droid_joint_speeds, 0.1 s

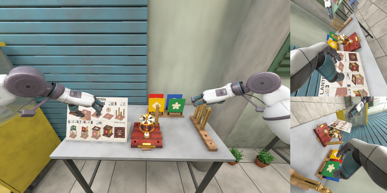R joints 65 55 -9 114 85 -75 -70, 728 -336 278, 67 -2 -74, 2 100 -1, 52, tips 21 21 153, 33 94 155, 9 94 155. L joints 105 77 -62 125 88 -59 -27, 641 287 271, 37 14 -92, -36 93 0, 50, tips 21 -23 153, 34 -93 155, 9 -94 155. Torso joints 389. Base. Head 0 29. Camera 242 0 587, 88 0 -48, 0 -100 0

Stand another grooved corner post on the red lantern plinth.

[-0.33, 0.17, 0.30, -0.28, 0.28, 0.05, -0.49, 0.56, 0.000, 0.000, 0.000, 0.000, 0.000, 0.000, 0.000, 0.000, 0.000, 0.00, 0.00, 0.00, 0.00, 0.00, 0.00, 0.00, 0.57, 0.000, 0.000, 0.000, 0.000, 0.000, 0.000, 0.000, 0.000, 0.000, 0.000, 0.000, 0.000, 0.00, 0.00, 0.00]
